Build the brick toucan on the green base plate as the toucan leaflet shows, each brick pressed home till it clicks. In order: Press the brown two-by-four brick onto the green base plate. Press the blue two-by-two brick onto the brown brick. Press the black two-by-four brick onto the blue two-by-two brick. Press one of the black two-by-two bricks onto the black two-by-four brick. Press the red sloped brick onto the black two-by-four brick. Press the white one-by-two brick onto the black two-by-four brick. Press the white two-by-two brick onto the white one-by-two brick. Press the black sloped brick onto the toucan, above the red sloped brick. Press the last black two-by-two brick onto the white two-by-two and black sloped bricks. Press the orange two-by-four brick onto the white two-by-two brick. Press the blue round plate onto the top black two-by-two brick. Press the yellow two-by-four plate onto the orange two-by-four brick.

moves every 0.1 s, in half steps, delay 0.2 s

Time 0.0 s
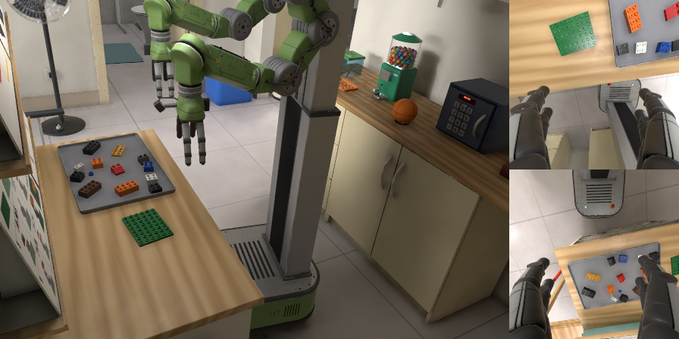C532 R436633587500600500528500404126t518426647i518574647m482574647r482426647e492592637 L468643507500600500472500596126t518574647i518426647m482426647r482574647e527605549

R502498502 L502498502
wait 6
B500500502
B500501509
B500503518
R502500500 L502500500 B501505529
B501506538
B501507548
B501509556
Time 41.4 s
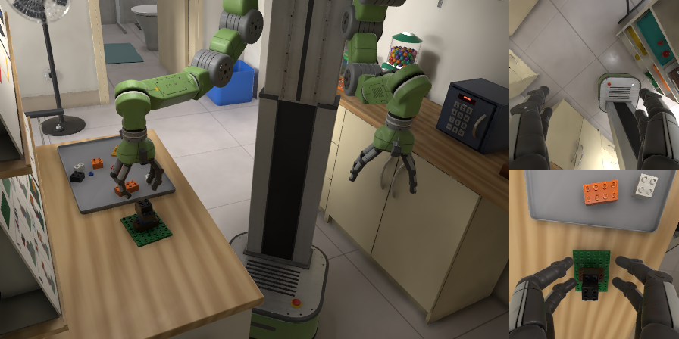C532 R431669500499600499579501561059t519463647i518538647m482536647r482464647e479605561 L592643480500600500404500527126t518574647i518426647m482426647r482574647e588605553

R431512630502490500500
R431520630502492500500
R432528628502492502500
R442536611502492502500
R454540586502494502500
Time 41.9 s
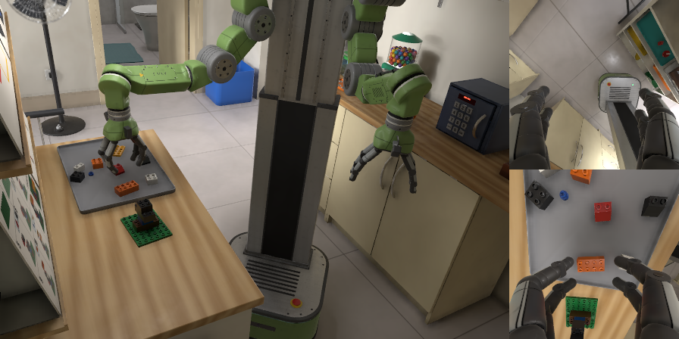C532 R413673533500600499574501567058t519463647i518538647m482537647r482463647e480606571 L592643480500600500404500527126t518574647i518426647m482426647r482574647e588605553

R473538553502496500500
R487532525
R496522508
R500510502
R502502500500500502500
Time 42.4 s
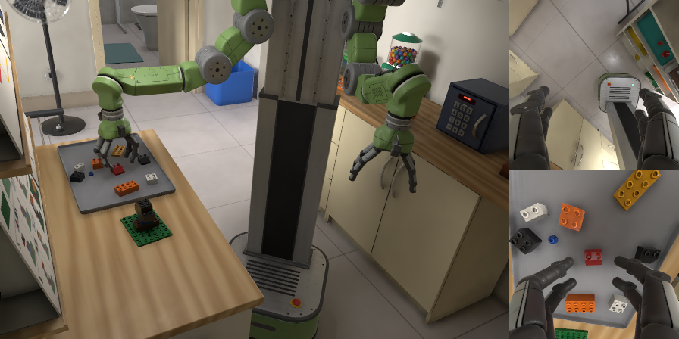C532 R406682545501600500572500570058t519463647i518538647m482537647r482463647e478608573 L592643480500600500404500527126t518574647i518426647m482426647r482574647e588605553

R502500500
hold
hold
R500504500t500503500i500497500m500497500r500503500
R502512500t500505500i500495500m500495500r500505500
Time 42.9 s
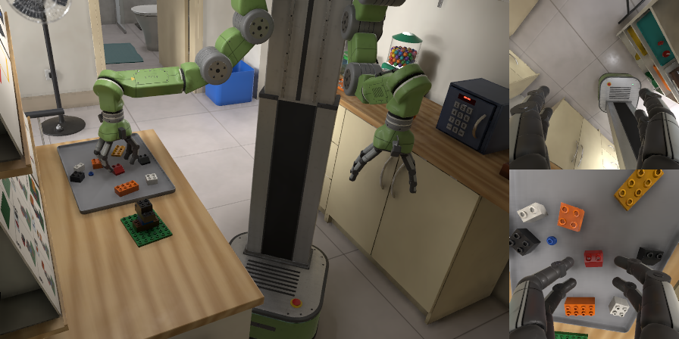C532 R407682545500600500572500570058t519463647i518538647m482537647r482463647e478608573 L592643480500600500404500527126t518574647i518426647m482426647r482574647e588605553

R502520500t500505500i500495500m500495500r500505500
R504524502t500506500i500495500m500495500r500505500
R502520502t500506500i500495500m500495500r500505500
R502514502t500506500i500495500m500495500r500505500
Rt500506500i500495500m500495500r500505500
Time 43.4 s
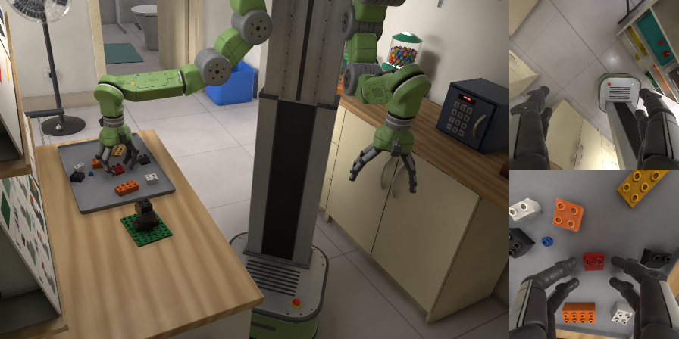C532 R407687545500600500572500570045t519471647i518531647m482530647r482469647e477610572 L592643480500600500404500527126t518574647i518426647m482426647r482574647e588605553

Rt500506500i500495500m500495500r500505500
Rt500506500i500495500m500495500r500505500
Rt500506500i500495500m500495500r500505500
Rt500506500i500495500m500495500r500505500
Rt500501500i500499500m500495500r500505500
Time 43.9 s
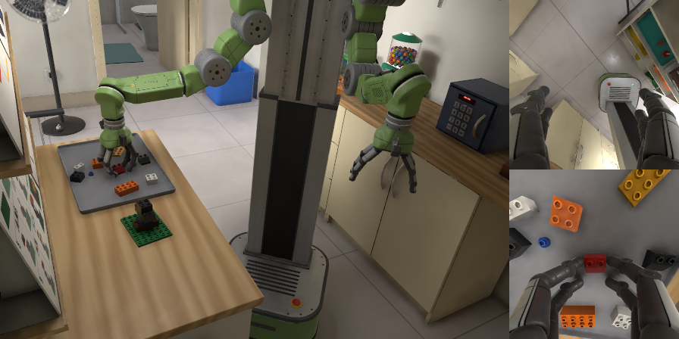C532 R407688545500600500572500570030t519479647i518525647m482523647r482477647e477610572 L592643480500600500404500527126t518574647i518426647m482426647r482574647e588605553

Rt500500499m500495500r500505500
Ri500500499m500495500r500505500
Rt500508497i500491497m500493497r500507497
Rt500519493i500475491m500479490r500521490
Rt500528487i500462482m500468481r500532481
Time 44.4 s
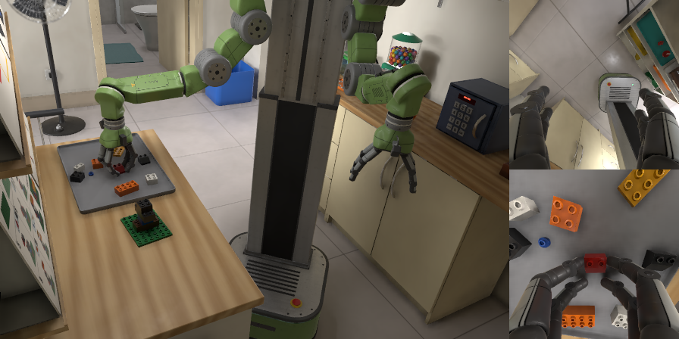C532 R407688545500600500572500570029t519480647i518525647m482516646r482484646e477610572 L592643480500600500404500527126t518574647i518426647m482426647r482574647e588605553

Rt500529486i500459479m500471482r500530482
Ri500459479m500477486r500523486
hold
R500498500
R502490500
R506474494
R517446475
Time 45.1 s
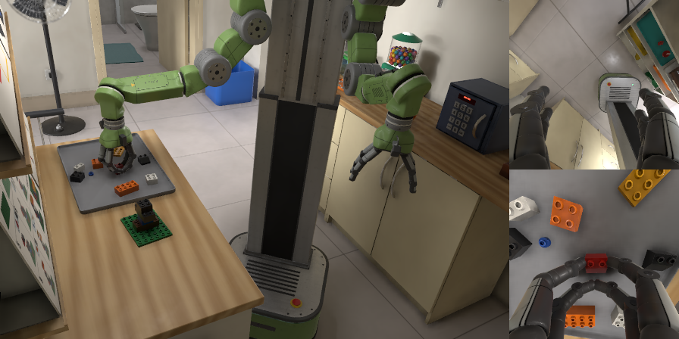C532 R407687545500600500572500570025t519483646i518524646m482505641r482495641e478610572 L592643480500600500404500527126t518574647i518426647m482426647r482574647e588605553

R529422448500502500500
R546422418500506500500
R561438393500508500500
R570460378500508498500
R572474372500508498500
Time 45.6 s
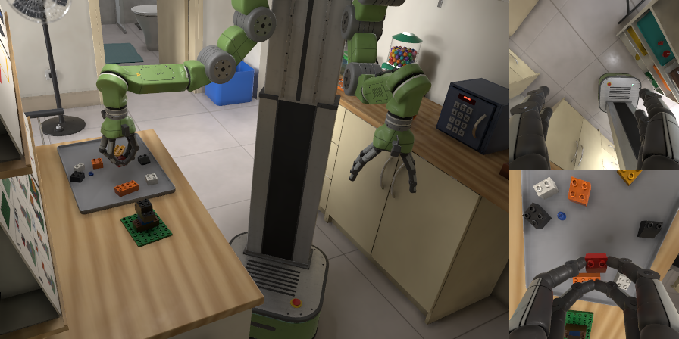C532 R415671529499600500574501567025t519483646i518524646m482505641r482495641e481607571 L592643480500600500404500527126t518574647i518426647m482426647r482574647e588605553

R570482372500508498500
R570484372500508500500
R572484372500508500500
R572482372498508500500
R570482380498508498500
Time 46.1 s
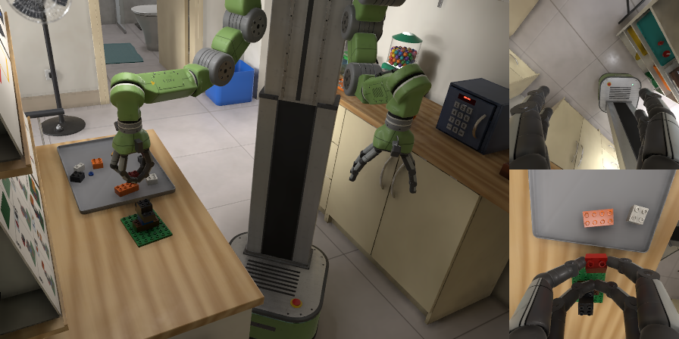C532 R433666496498600502579500562025t519483646i518524646m482505641r482495641e478605558 L592643480500600500404500527126t518574647i518426647m482426647r482574647e588605553

R563486393498506498500
R546492422498504498500
R530500450
R515514479498502500500
R506522494
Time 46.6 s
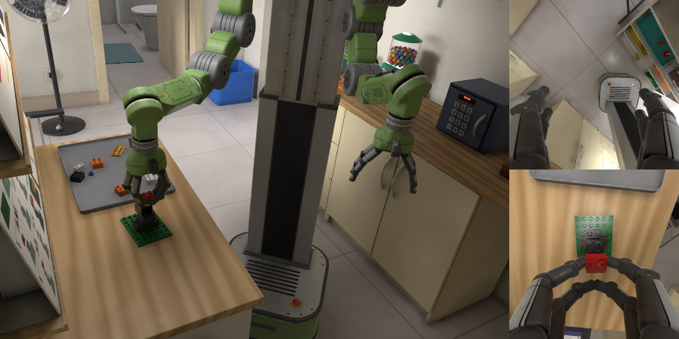C532 R446664472499600502581500558025t519483646i518524646m482505641r482495641e477602543 L592643480500600500404500527126t518574647i518426647m482426647r482574647e588605553

R502526500
R500524502
R500518502
R500510502
hold
